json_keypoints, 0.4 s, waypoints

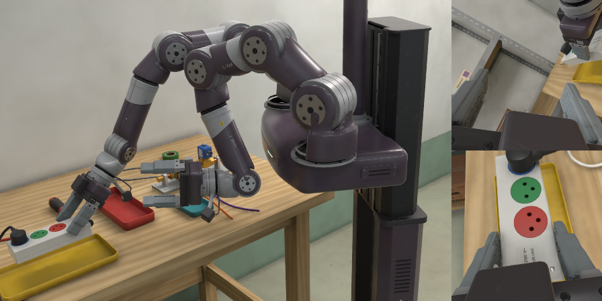R 644 5 114, 62 39 -68, 53 -84 0, 64. L 434 73 227, 100 4 8, 9 -30 -95, 90. Base. Camera 307 1141 699, -5 -93 -35, -99 8 -7
{"right": {"points": [569.8, -41.7, 195.9, 621.6, 40.3, 113.8, 666.3, -30.4, 114.0]}, "left": {"points": [315.0, 67.9, 217.4, 439.3, 56.0, 175.0, 429.6, 89.1, 279.1]}, "base": [0.0, 0.0, 0.000]}

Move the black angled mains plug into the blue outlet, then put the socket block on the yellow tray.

{"right": {"points": [574.2, -38.5, 131.3, 629.0, 39.4, 49.7, 668.3, -22.5, 49.9]}, "left": {"points": [315.3, 67.9, 217.1, 439.7, 56.0, 174.9, 429.9, 89.0, 279.0]}, "base": [0.2, 0.0, 0.000]}
